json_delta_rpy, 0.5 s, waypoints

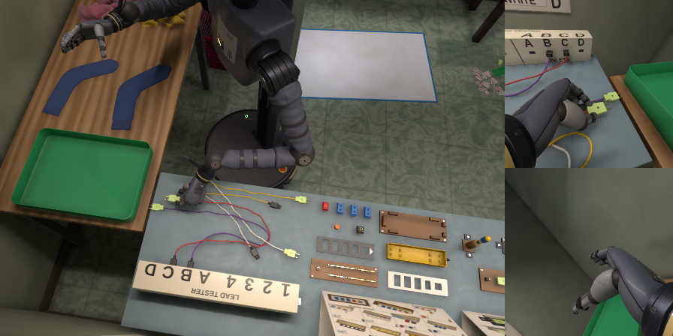R 536 -170 432, 57 82 -6, 80 -53 28, 96, tips 15 -12 123, 21 106 124, 4 106 125, -13 107 122, -28 104 102. L 497 269 37, 52 -37 -77, -58 -82 0, 4, tips 15 -33 124, 16 -61 125, 7 -44 65, -10 -41 57, -22 -41 52. Base. Camera 522 787 1383, -22 -33 -92, -86 52 2

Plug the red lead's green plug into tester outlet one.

{"right": {"position": {"x": -0.2, "y": 0.2, "z": 0.2}}, "left": {"position": {"x": -27.7, "y": 46.7, "z": 89.3}, "rotation": {"roll": 0.0, "pitch": -0.2, "yaw": 10.1}, "grip": 0.00, "thumb": {"thumb_x": 1.5, "thumb_y": -12.2, "thumb_z": -3.3}, "index": {"index_x": 1.9, "index_y": 12.0, "index_z": -4.0}, "middle": {"middle_x": 0.0, "middle_y": -1.0, "middle_z": -2.0}, "ring": {"ring_x": -0.6, "ring_y": -2.7, "ring_z": -1.8}, "little": {"little_x": 0.2, "little_y": -0.4, "little_z": -0.9}}}
